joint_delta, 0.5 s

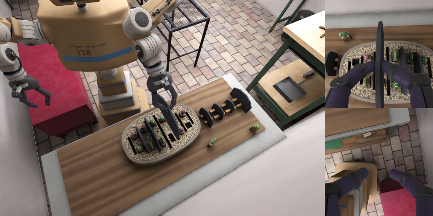R joints 150 35 -118 123 -70 29 -96, 367 -249 222, 25 0 -97, 0 -100 0, 31, tips 0 -24 146, 0 24 147. L joints 144 17 -124 84 -74 16 -104, 537 270 299, 52 20 -83, 28 -96 -5, 1, tips 0 9 145, 0 -9 146. Torso joints 458. Base. Camera 820 168 872, -44 12 -89, 22 98 3

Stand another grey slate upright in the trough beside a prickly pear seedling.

R501501500501500500500501t500500500i500500500 L393496507596545368624499t500480489i500532480 B500500500
